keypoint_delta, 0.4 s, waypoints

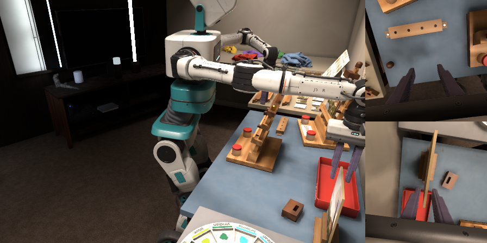R 465 489 642, 0 100 0, -89 0 45, 28. L 448 532 1378, 0 100 0, -46 0 -89, 56. Base. Camera 669, 0 43 90, 100 1 0

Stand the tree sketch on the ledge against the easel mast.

R500506500496500503506500498
